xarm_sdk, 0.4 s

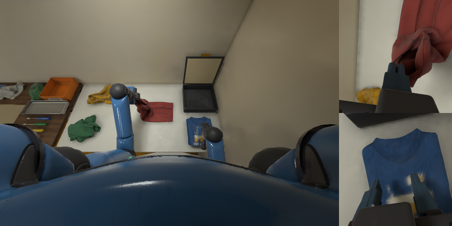R 344 -201 106, 47 0 -88, 0 -100 0, 50. L 510 208 205, 45 -9 -89, -89 1 -46, 2. Base. Head 0 63. Camera 94 0 811, 45 0 -89, 0 -100 0
right.set_servo_cartesian([344.4, -201.4, 106.4, 180.0, -28.0, -0.2])
right.set_gripper_position(449)
left.set_servo_cartesian([509.8, 207.7, 205.4, -152.8, -4.2, -92.6])
left.set_gripper_position(17)
base.move(0.0, 0.0, 0.0)
head.move(0.1, 62.9)

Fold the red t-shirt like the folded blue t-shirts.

right.set_servo_cartesian([344.3, -201.4, 106.4, 179.9, -27.9, -0.2])
left.set_servo_cartesian([510.1, 210.3, 204.8, -152.7, -4.7, -92.6])
left.set_gripper_position(8)
